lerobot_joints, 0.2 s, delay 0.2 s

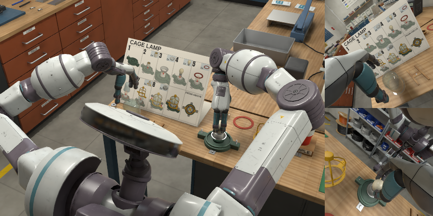R joints 150 18 -117 79 -40 106 41, 710 -55 98, 1 -1 -100, -98 -20 -1, 35, tips 21 32 153, 34 87 154, 9 88 154. L joints 110 74 -53 121 71 -84 44, 678 358 145, 1 0 -100, -100 1 -1, 103, tips 21 4 154, 34 -119 155, 9 -119 154. Torso joints 298. Base. Camera -391 -361 1021, 71 36 -60, 45 -89 -1
{"right_j1.pos": 149.7, "right_j2.pos": 18.5, "right_j3.pos": -116.9, "right_j4.pos": 79.3, "right_j5.pos": -40.0, "right_j6.pos": 105.7, "right_j7.pos": 41.4, "right_grip.pos": 29, "right_thumb_x.pos": 21.3, "right_thumb_y.pos": 31.8, "right_thumb_z.pos": 152.9, "right_index_x.pos": 33.9, "right_index_y.pos": 86.6, "right_index_z.pos": 154.4, "right_middle_x.pos": 8.9, "right_middle_y.pos": 87.9, "right_middle_z.pos": 153.8, "left_j1.pos": 110.1, "left_j2.pos": 73.5, "left_j3.pos": -53.4, "left_j4.pos": 121.4, "left_j5.pos": 71.4, "left_j6.pos": -84.0, "left_j7.pos": 43.5, "left_grip.pos": 86, "left_thumb_x.pos": 21.2, "left_thumb_y.pos": 3.7, "left_thumb_z.pos": 153.6, "left_index_x.pos": 34.1, "left_index_y.pos": -119.3, "left_index_z.pos": 154.9, "left_middle_x.pos": 8.8, "left_middle_y.pos": -119.2, "left_middle_z.pos": 154.5, "t1.pos": 298.3, "forward.pos": 0.0, "left.pos": 0.0, "turn_left.pos": 0.0}

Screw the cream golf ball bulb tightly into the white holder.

{"right_j1.pos": 151.5, "right_j2.pos": 28.3, "right_j3.pos": -119.5, "right_j4.pos": 84.6, "right_j5.pos": -27.5, "right_j6.pos": 81.6, "right_j7.pos": 79.9, "right_grip.pos": 17, "right_thumb_x.pos": 25.1, "right_thumb_y.pos": 47.6, "right_thumb_z.pos": 148.9, "right_index_x.pos": 32.9, "right_index_y.pos": 79.5, "right_index_z.pos": 152.1, "right_middle_x.pos": 8.8, "right_middle_y.pos": 81.0, "right_middle_z.pos": 151.9, "left_j1.pos": 110.1, "left_j2.pos": 73.5, "left_j3.pos": -53.3, "left_j4.pos": 121.4, "left_j5.pos": 71.4, "left_j6.pos": -84.1, "left_j7.pos": 43.5, "left_grip.pos": 86, "left_thumb_x.pos": 21.3, "left_thumb_y.pos": 3.6, "left_thumb_z.pos": 153.6, "left_index_x.pos": 34.1, "left_index_y.pos": -119.5, "left_index_z.pos": 154.9, "left_middle_x.pos": 8.8, "left_middle_y.pos": -119.4, "left_middle_z.pos": 154.4, "t1.pos": 298.3, "forward.pos": 0.0, "left.pos": 0.2, "turn_left.pos": 0.0}
